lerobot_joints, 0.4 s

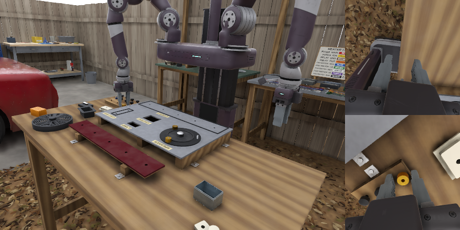R joints 39 35 67 88 -1 -9 -105, 237 -330 35, 0 0 -100, 92 -38 0, 33. L joints 80 17 58 105 21 0 -15, 103 431 133, 0 0 -100, 100 -6 0, 38. Torso joints 895. Base. Camera 913 643 413, -69 -63 -35, -68 73 5
{"right_j1.pos": 38.7, "right_j2.pos": 34.9, "right_j3.pos": 67.1, "right_j4.pos": 87.6, "right_j5.pos": -0.9, "right_j6.pos": -9.5, "right_j7.pos": -105.5, "right_grip.pos": 35, "left_j1.pos": 80.1, "left_j2.pos": 16.9, "left_j3.pos": 58.0, "left_j4.pos": 104.7, "left_j5.pos": 20.9, "left_j6.pos": 0.1, "left_j7.pos": -14.5, "left_grip.pos": 41, "t1.pos": 894.8, "forward.pos": 0.0, "left.pos": 0.0, "turn_left.pos": 0.0}

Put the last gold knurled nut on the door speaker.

{"right_j1.pos": 38.5, "right_j2.pos": 33.5, "right_j3.pos": 67.0, "right_j4.pos": 88.9, "right_j5.pos": -0.8, "right_j6.pos": -9.1, "right_j7.pos": -105.4, "right_grip.pos": 0, "left_j1.pos": 80.1, "left_j2.pos": 17.0, "left_j3.pos": 58.1, "left_j4.pos": 104.7, "left_j5.pos": 20.9, "left_j6.pos": 0.1, "left_j7.pos": -14.5, "left_grip.pos": 41, "t1.pos": 894.9, "forward.pos": 0.0, "left.pos": 0.0, "turn_left.pos": 0.0}
